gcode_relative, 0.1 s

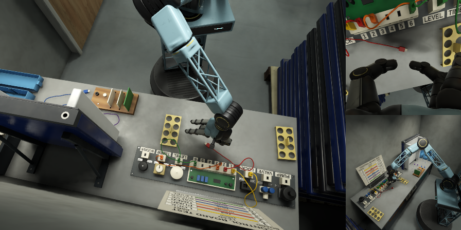R 753 -2 130, 6 -9 -99, -60 -80 4, 28, tips 0 -26 158, 30 125 157, 0 24 160, -30 122 159. Base. Camera 993 -209 1140, -36 3 -93, 15 99 -3

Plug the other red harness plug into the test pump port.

G91 G1 X1.2 Y-1.5 Z-18.7 A0.9 B1.1 C-2.8 S28.2
